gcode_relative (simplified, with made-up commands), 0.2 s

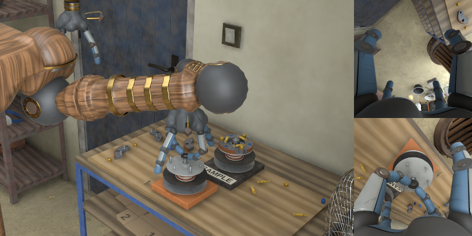R 466 -427 143, 1 0 -100, 26 97 0, 22, tips 0 -21 163, 121 0 175, 0 21 163, -122 0 174. L 665 187 312, 0 0 -100, 0 -100 0, 195, tips 0 110 179, 110 0 179, 0 -110 179, -110 0 179. Camera -689 -1043 900, 79 44 -43, 50 -87 2

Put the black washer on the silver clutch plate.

T1 G91 G1 X0.1 Y0.0 Z-4.4 A0.0 B0.2 C0.2 S7.5
T2 G91 G1 X0.0 Y0.1 Z0.0
